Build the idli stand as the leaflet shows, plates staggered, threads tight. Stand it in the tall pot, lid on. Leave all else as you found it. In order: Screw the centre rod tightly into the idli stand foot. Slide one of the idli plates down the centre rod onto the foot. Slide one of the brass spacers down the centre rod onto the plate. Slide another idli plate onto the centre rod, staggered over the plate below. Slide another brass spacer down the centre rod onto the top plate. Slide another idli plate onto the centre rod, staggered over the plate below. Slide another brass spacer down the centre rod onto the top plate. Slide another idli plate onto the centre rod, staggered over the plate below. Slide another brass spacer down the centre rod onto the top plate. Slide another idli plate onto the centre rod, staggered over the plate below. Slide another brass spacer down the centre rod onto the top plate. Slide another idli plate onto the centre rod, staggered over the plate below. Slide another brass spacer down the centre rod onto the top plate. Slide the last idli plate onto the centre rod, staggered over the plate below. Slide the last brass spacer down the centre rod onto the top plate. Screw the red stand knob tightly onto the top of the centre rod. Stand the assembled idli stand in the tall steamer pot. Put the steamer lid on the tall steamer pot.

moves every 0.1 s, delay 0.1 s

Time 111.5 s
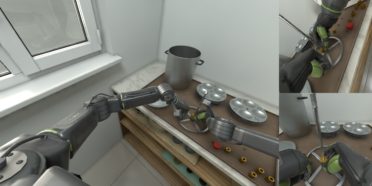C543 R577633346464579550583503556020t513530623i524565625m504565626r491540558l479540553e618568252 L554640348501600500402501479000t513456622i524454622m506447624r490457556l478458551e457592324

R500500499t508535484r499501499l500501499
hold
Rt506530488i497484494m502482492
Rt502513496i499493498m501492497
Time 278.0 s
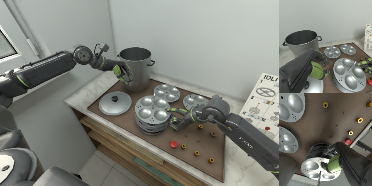C543 R536615338432531567519595476016t515532624i524561625m506564625r490542563l478540556e607593253 L485586364553581475457500410012t515467624i524440625m506440625r490460566l478461559e391560305

Rm500500501l501499503
R502499497m500499501r500499501
R507498492m500498501r500499501
R512496487r500499501
R514491484m500499500
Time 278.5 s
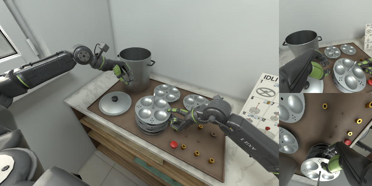C543 R538615336432531567520595476015t515532624i524561625m506563626r490540565l479539560e608593252 L485587363553581475457500410012t515467624i524440625m506440625r490460566l478461559e391560305

R515488484501499499500t500495500i500506500m500504499
R514490485505492495500
R511495486510484491500
R509501487514477486500
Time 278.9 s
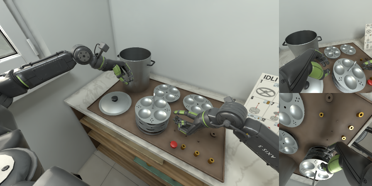C543 R544612330430531564524595480022t515529624i524566625m506566625r490540566l479539560e614590246 L485586364553581475457500410012t515467624i524440625m506440625r490460566l478461559e391560305

R508505487518472483500
R507506487520470482500
R506507486519469481500
R506506486519469481500
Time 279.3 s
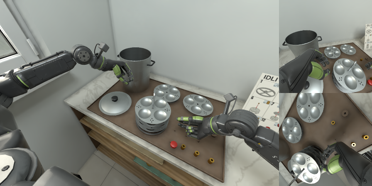C543 R546614324417536542547586518025t515527624i524567625m506567625r490540566l479539560e619588238 L485586364553581475457500410012t515467624i524440625m506440625r490460566l478461559e391560305

R505506486520469481500
R504506486520469481500
R504506485520469481500
R504506485520468481500
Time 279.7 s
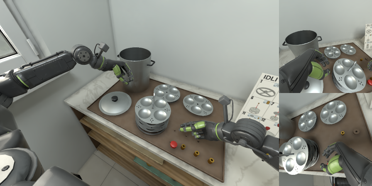C543 R549618317417553515549559564025t515527624i524567625m506567625r490540566l479539560e622585232 L485586364553581475457500410012t515467624i524440625m506440625r490460566l478461559e391560305

R504506485520469481500
R503506486519470481500
R503506486518471482500
R502506487516475485500
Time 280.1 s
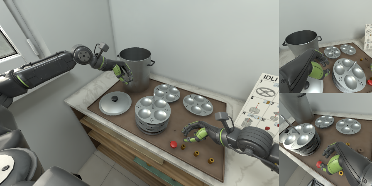C543 R551622311433575498523524594025t515527624i524567625m506567625r490540566l479539560e625582228 L485586364553581475457500410012t515467624i524440625m506440625r490460566l478461559e391560305

R502508489513479488500
R501511492509485491500
R501514494506490494500
R500514497503495497500
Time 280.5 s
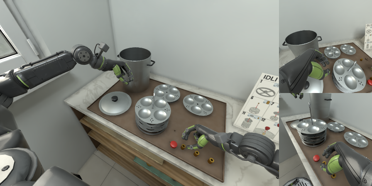C543 R552626306451587495494502600025t515527624i524567625m506567625r490540566l479539560e626581225 L485586364553581475457500410012t515467624i524440625m506440625r490460566l478461559e391560305

R500512498
R500506499
hold
R500499499
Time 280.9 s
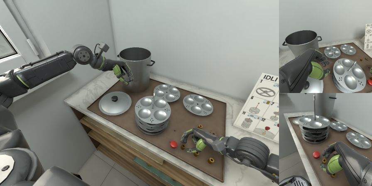C543 R552631306453588495490500599025t515527624i524567625m506567625r490540566l479539560e625582224 L485586364553581475457500410012t515467624i524440625m506440625r490460566l478461559e391560305

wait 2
R501504501
R502510503
R502512503
R501511502t500504500i500496500m500496500
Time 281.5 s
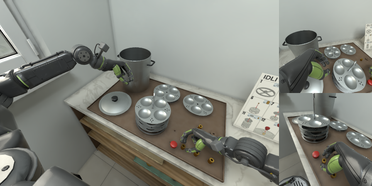C543 R553634307453588495490500599025t515527624i524567625m506567625r490540566l479539560e625583225 L485586364553581475457500410012t515467624i524440625m506440625r490460566l478461559e391560305

R500509500
R500507499t500504500i500496500m500496500
R501504499t500503500i500496500m500496500
Rt500503500i500496500m500496500
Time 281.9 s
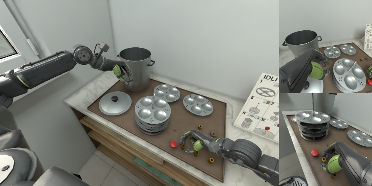C543 R553638307453588495490500599017t515531624i524563625m506563625r490540566l479539560e624585225 L485586364553581475457500410012t515467624i524440625m506440625r490460566l478461559e391560305

Rt500503500i500496500m500495500
Rt501500500i499500500m500499500
Rt501505499i499498499m500498499r500500499l500501499
Rt501509497i499496498m500497498r500500497l500500497
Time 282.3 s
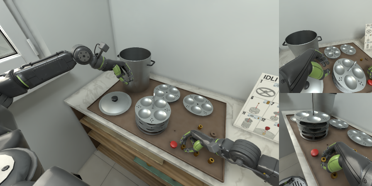C543 R553639307453588495490500599013t515532624i524561626m506560626r490540566l479539560e624585225 L485586364553581475457500410012t515467624i524440625m506440625r490460566l478461559e391560305

Rt500507498i500497499l501500497
Rt500507498i500496499m500496499r500500497l501500497
R500498499r500500497l501501497
R500491499r500500497
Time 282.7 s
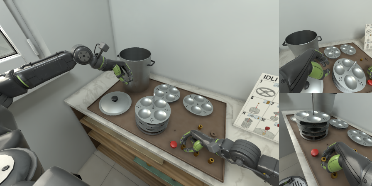C543 R553639307453588495490500599011t515534624i524561625m507560625r490540563l479539556e624585225 L485586364553581475457500410012t515467624i524440625m506440625r490460566l478461559e391560305

R499482499r500500497l500500498
R497476502500503499500i499496499r500501497l500500498
R494472506500507499500e500494510
R489463513500512498500t501508498i499495499l500501498e497494521
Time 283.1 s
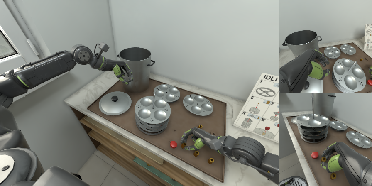C543 R552632308454589496492500600011t515534624i524560625m507559625r491540559l479540553e624584226 L485586364553581475457500410012t515467624i524440625m506440625r490460566l478461559e391560305

R484456519499517497500m499497498r499501499
R481449524499521496500t502509497m499496498r499501499l500501499
R479446526499523496500t502510497i499494498l500501499
R479445526499523496500i498493498m500495498r500501499
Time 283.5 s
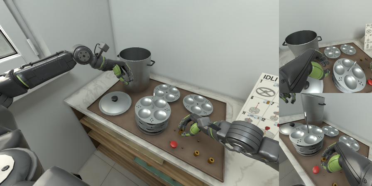C543 R546614317457590506516501599010t515534624i524560626m506559625r490541557l479541552e621581240 L485586364553581475457500410012t515467624i524440625m506440625r490460566l478461559e391560305

R480446525499522495500
R481449522499521496500r500501499
R482455520499519496500
R480465519499515497500 L501498498
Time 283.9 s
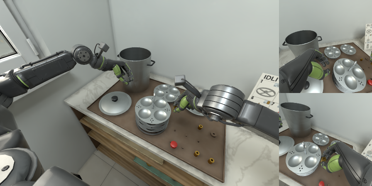C543 R537590328466593518548501588010t515534624i524560626m506558625r490542556l478541551e607570265 L485586364553581475457500410012t515467624i524440625m506440625r490460566l478461559e391560305

R477475518499511498500e467466528
R477488516500507499500e474468520
R479498512e480477513 Le501502501
R484502508e485486508
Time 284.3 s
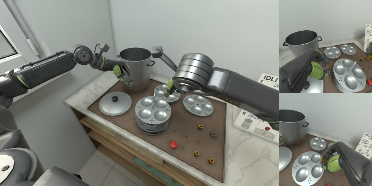C543 R528580337473594522563500578010t515534624i523560626m506558625r490542556l478541551e593556278 L485587363553581475457500410012t515467624i524440625m506440625r490460566l478461559e391560305

R490500505e490490505 Le499497500
R495500501e495491502
R499499499e499492500
hold
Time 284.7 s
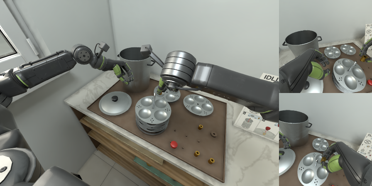C543 R522580340473594522563500578010t515534624i523560626m506558625r490542556l478541551e589550280 L485586363553581475457500410012t515467624i524440625m506440625r490460566l478461559e391559305

hold
hold
R495501504501500499500t500510497r500501500
R489503508502500498500
